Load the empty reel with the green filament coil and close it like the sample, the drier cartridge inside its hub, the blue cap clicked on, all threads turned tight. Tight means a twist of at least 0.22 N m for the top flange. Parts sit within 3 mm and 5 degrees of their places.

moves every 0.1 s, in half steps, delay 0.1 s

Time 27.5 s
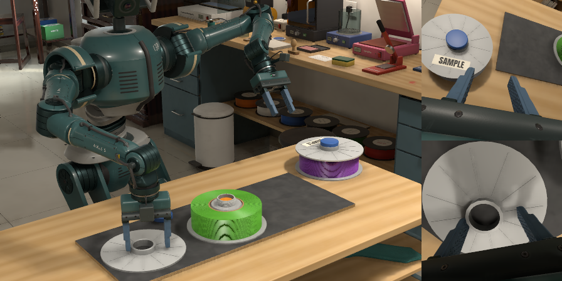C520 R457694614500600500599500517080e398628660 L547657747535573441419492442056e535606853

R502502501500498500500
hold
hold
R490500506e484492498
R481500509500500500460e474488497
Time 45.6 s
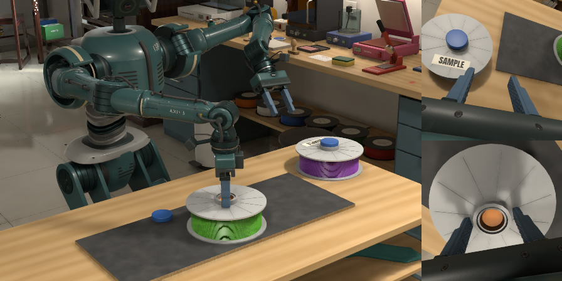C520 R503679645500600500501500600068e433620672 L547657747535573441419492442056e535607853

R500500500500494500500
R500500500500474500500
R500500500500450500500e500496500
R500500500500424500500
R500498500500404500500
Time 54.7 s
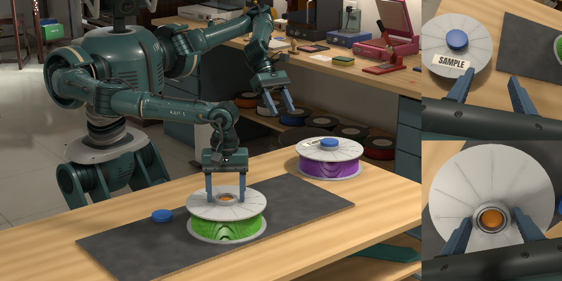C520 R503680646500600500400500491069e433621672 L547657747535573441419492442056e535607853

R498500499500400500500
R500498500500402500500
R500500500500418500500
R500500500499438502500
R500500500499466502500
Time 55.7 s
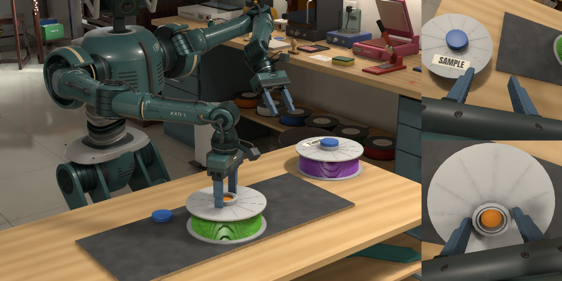C520 R503680646500600500458500409068e433622672 L547657747535573441419492442056e535607853

R497512497500502500460
R500512500499500502460
R500512500499504502490
R500512500500524500490e500496500
R500512500500548500490
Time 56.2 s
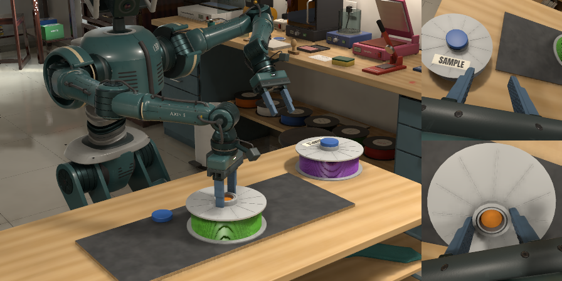C520 R503680646500600500457500410058e433622672 L547657747535573441419492442056e535607853

R500512500500574500500
R500512500500594500500
R500512500500600500500
R500512500500602500500e498502499
R500512500500602500500e498500499
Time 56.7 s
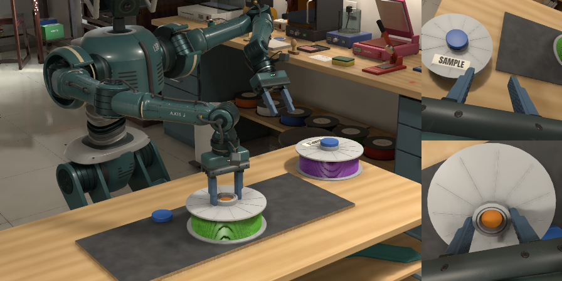C520 R503680646500600500409500459058e433622672 L547657747535573441419492442056e535607853

R500512500500602500500e498500499
R500512500500602500500e498500499
R500512500500600500500e498500499
R500512500498584499500
R500512500498566499500
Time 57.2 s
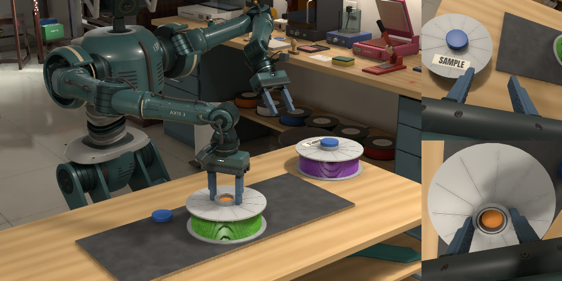C520 R503680646500600500414500551058e433620672 L547657747535573441419492442056e535606853

R500512500498562499500
R500512500498564499500
R500512500498558499500
R500512500498548499500
R500512500498538499500
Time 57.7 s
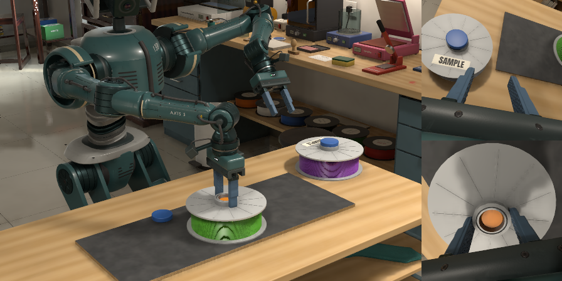C520 R503680646500600500455500589058e433621672 L547657747535573441419492442056e535607853

R501512498498532499500
R501512496498520499500e500498500
hold
hold
hold
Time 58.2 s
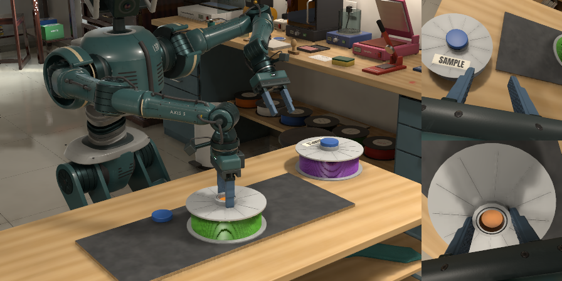C520 R503680646500600500473500596058e433620672 L547657748535573441419492442056e535607853

R499506498498508499512
R499498498
R501486498
R500476500498502499507
R493472502500500500500
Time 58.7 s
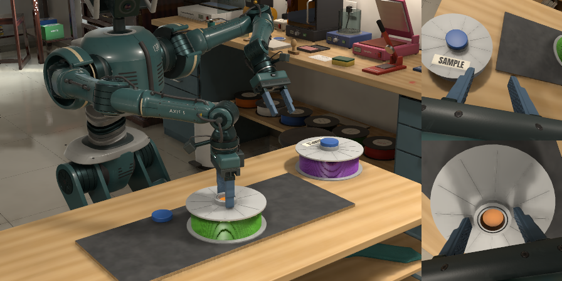C520 R503678646500600500475500597075e433619672 L547657747535573441419492442056e535607853

R481476503500496500500
R454484510500488500500
R427494517500482500500
R407500522502478501500e393484458
R398502523502474501500e391484465
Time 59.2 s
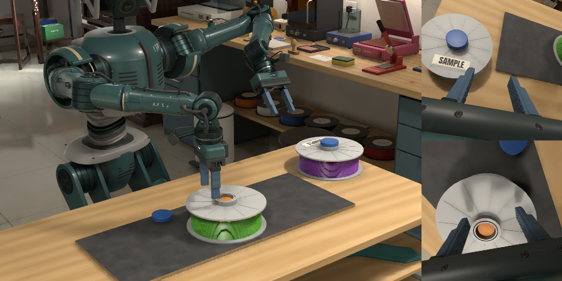C520 R491674649501600499466501594076e420615666 L547657747535573441419492442056e535607853

R395502525502474501500
R397502525502474501500
R413510521501478502500
R433526517501484502500
R462554510501490502500
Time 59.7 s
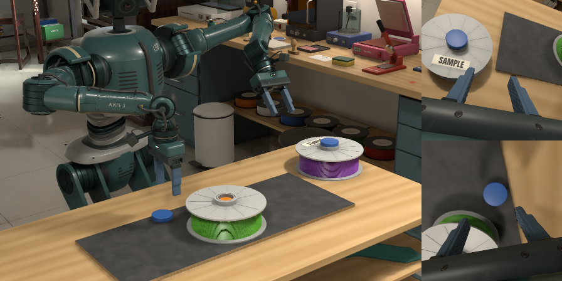C520 R466675655501600499446501584076e392614660 L547657747535573441419492442056e535607853

R484574504502496501500
R496572501e507524498
R498560499e511514499
R500540500e504512499
R500524500
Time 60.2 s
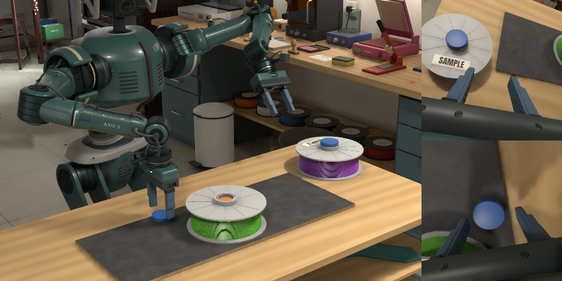C520 R462692656500600500443500582076e388620659 L547657747535573441419492442056e535607853

hold
hold
R500500500
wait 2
R501500496
R500500492500500500460
R500500494500500500460
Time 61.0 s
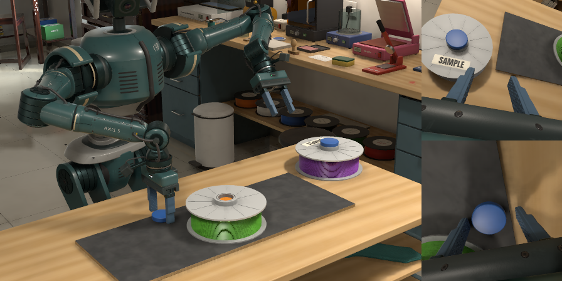C520 R462694655501600500443501582076e389621659 L547657747535573441419492442056e535606853

R501500498500500500460
R501500498500500500460
R500500500500500500460
R500500500500500500490
R500498500500500500490
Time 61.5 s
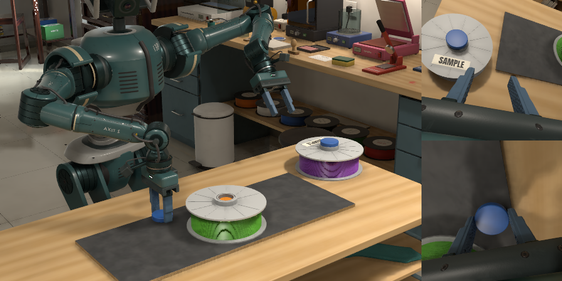C520 R462694654501600500443500582052e389621659 L547657747535573441419492442056e535606853

R500486500500500500490
R500470500
R500444500
R502424499
R506418500e503468503
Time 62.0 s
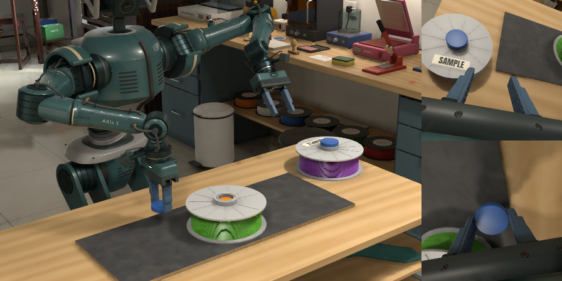C520 R462685654501600500443501582052e388619659 L547657747535573441419492442056e535607853

R515428498e513468504
R538450492e536476504
R560474488
R577492484
R588500483
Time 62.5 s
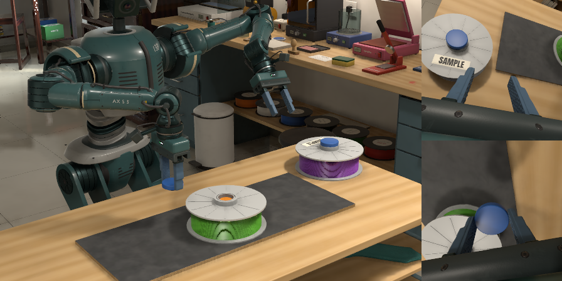C520 R472671652501600500443500582052e395612660 L547657747535573441419492442056e535607853

R592500482
R592500482
R588500481
R580500483
R560502488
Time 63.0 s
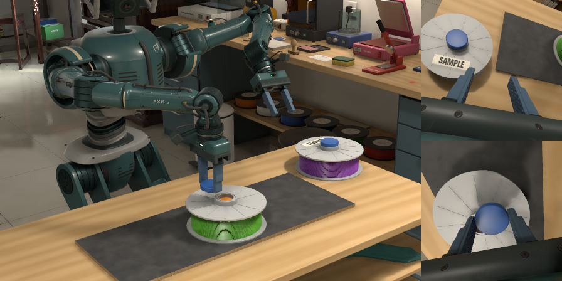C520 R496671647500600501443499582052e421615666 L547657747535573441419492442056e535607853

R536502491
R516500496
R504500499498500499500
hold
hold
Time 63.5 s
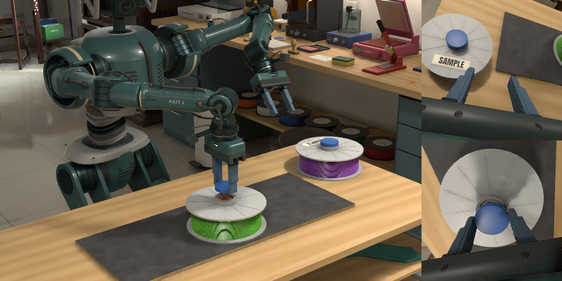C520 R503671646501600500443500582052e432616672 L547657747535573441419492442056e535607853

R499506498
R499514498
R500520500e500502500
R500522500
R500522500
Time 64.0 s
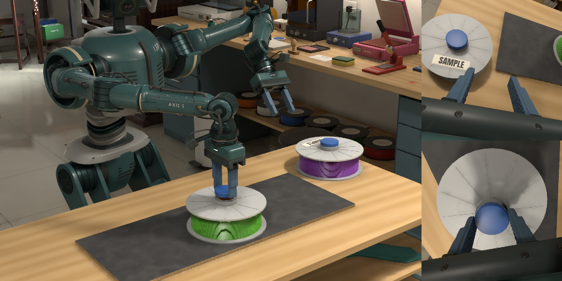C520 R503675646501600500443500582052e432617672 L547657747535573441419492442056e535607853

R500524500
R500518500
R500520500
R500520500
hold
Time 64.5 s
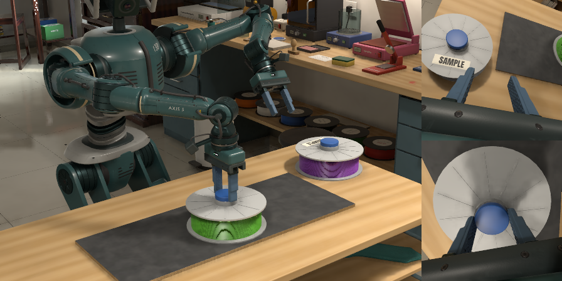C520 R503677646501600500443500582052e432618672 L547657747535573441419492442056e535607853

hold
R500514500
R500508500
R500500500
R500496500
R500494500
hold
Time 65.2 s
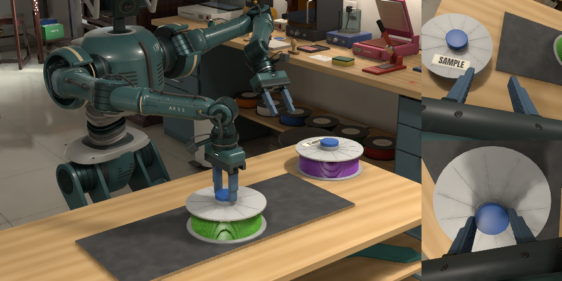C520 R503677646501600500443500582052e432618672 L547657747535573441419492442056e535607853

hold
R500496500500500500524
hold
hold
R498496501
R493476502
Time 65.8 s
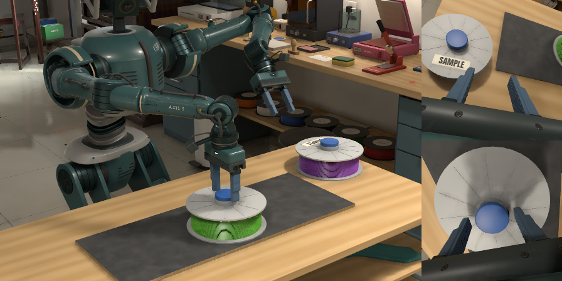C520 R503676646501600500443500582075e432618672 L547657747535573441419492442056e535607853

R487448503
R465428507
R445422512e435448473
R445434512e438456478
R459452511
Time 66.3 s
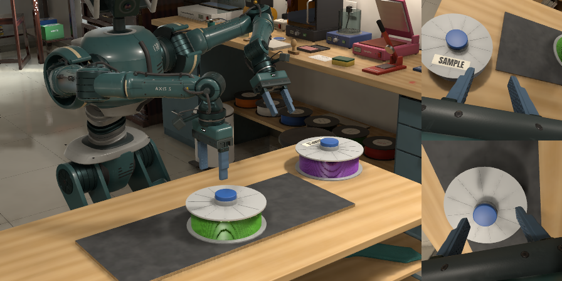C520 R494660648501600500443501582076e423610668 L547657747535573441419492442056e535607853

R478476506
hold
hold
hold
hold
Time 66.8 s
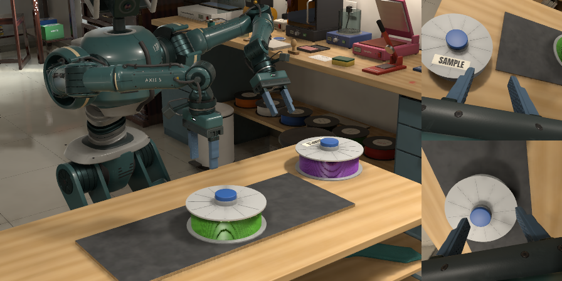C520 R490655649501600500443500582076e417606666 L547657747535573441419492442056e535607853

R500500500
hold
hold
hold
hold
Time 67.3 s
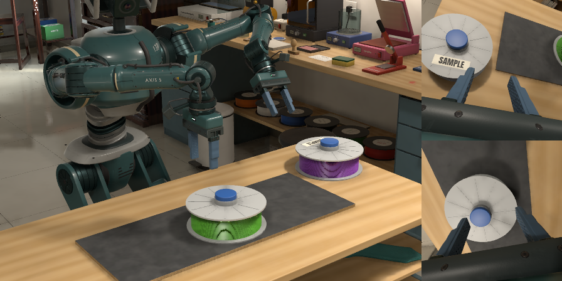C520 R490655649501600500443500582076e417606666 L547657747535573441419492442056e535607853

done
